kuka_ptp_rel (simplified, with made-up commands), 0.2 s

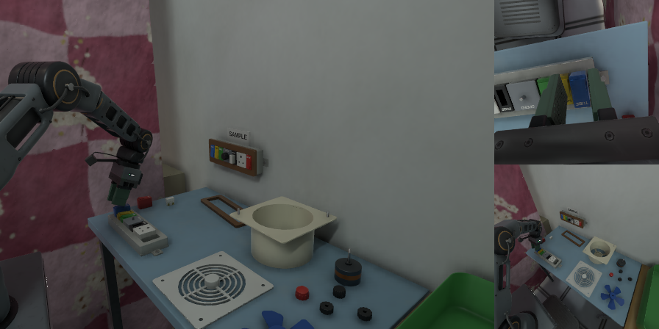R joints -44 47 78 14 75 31, 381 370 880, -41 -5 -91, -11 99 -1, 28. Torso joints 462. Base. Camera 207 -607 1242, 52 81 -27, 84 -55 -1

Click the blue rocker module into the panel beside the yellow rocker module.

PTP_REL {A1 -0.02, A2 0.14, A3 -0.21, A4 0.00, A5 0.07, A6 0.04}
